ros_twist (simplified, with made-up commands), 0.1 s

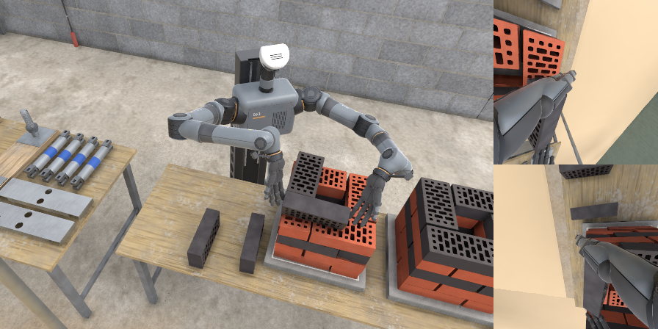R 608 -118 489, 94 25 -24, -23 -9 -97, 29, tips 58 103 74, 33 143 97, 6 153 101, -22 147 93. L 731 111 496, 38 -93 4, -15 -2 99, 28, tips 58 -103 74, 33 -143 96, 6 -153 102, -22 -141 100. Base. Camera 1295 -532 1455, -65 24 -72, 30 95 5

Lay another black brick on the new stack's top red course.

right_twist: {linear: {x: 0.109, y: -0.047, z: -0.009}, angular: {x: 0.04, y: 0.00, z: 0.00}}
right_gripper: {position: 0.029}
right_thumb: {thumb_x: 0.000, thumb_y: 0.000, thumb_z: 0.000}
right_index: {index_x: 0.000, index_y: 0.000, index_z: 0.000}
right_middle: {middle_x: 0.000, middle_y: 0.000, middle_z: 0.000}
right_ring: {ring_x: 0.000, ring_y: 0.000, ring_z: 0.000}
left_twist: {linear: {x: 0.090, y: -0.067, z: -0.020}, angular: {x: -0.02, y: -0.01, z: 0.01}}
left_gripper: {position: 0.028}
left_thumb: {thumb_x: 0.000, thumb_y: 0.000, thumb_z: 0.000}
left_index: {index_x: 0.000, index_y: 0.000, index_z: 0.000}
left_middle: {middle_x: 0.000, middle_y: 0.000, middle_z: 0.000}
left_ring: {ring_x: 0.001, ring_y: -0.014, ring_z: -0.009}
cmd_vel: {linear: {x: 0.001, y: 0.000}, angular: {z: -0.01}}
